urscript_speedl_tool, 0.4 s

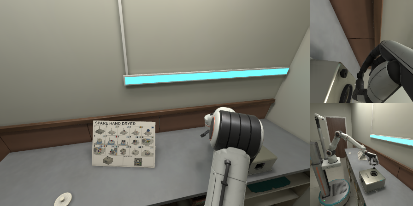R 515 597 709, 77 64 -2, 8 -6 99, 10, tips 24 43 155, 25 86 157, 9 63 94, -14 59 84, -31 57 76. Base. Camera 776, 0 47 88, 100 0 0

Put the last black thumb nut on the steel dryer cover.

speedl(in_tool([0.001, -0.001, -0.005, 0.00, -0.01, 0.00]), a=5)
rq_move(255)
set_thumb([0.000, 0.000, 0.000])
set_index([0.000, 0.000, 0.000])
set_middle([0.000, 0.000, 0.000])
set_ring([0.000, 0.000, 0.000])
set_little([0.000, 0.000, 0.000])
set_base([-0.005, -0.114, -0.001])
